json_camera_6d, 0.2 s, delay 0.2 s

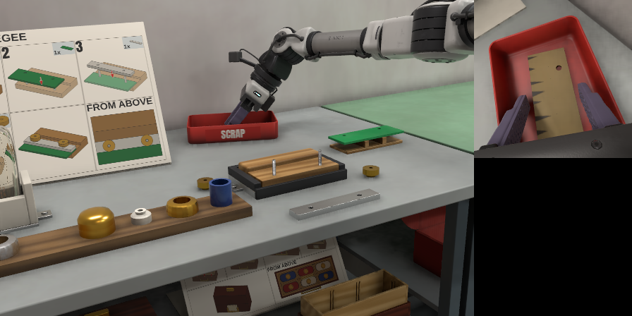R -17 -73 1217, -59 76 28, 4 -31 95, 64. Base. Camera 1128, -5 -95 -31
{"arm": {"position": [-0.017, -0.073, 1.217], "rotation": [-0.808, -0.570, -0.150, 0.044, -0.313, 0.949], "gripper": 0.064}, "base": [0.000, 0.000, 0.000]}

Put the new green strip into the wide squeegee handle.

{"arm": {"position": [-0.017, -0.094, 1.210], "rotation": [-0.809, -0.569, -0.150, 0.045, -0.314, 0.948], "gripper": 0.069}, "base": [0.000, 0.000, 0.000]}
